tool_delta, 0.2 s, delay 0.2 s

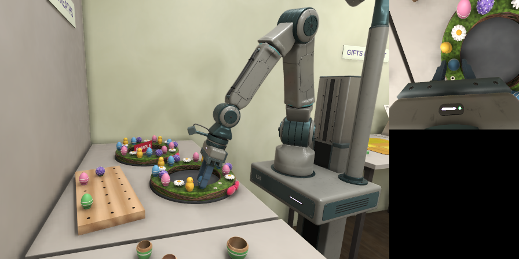R 33 299 675, -31 95 -5, -16 0 99, 38. Base. Camera 358, 1 19 98, 100 -3 0

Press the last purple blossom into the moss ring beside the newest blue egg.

R507500480500500500500 B500500500
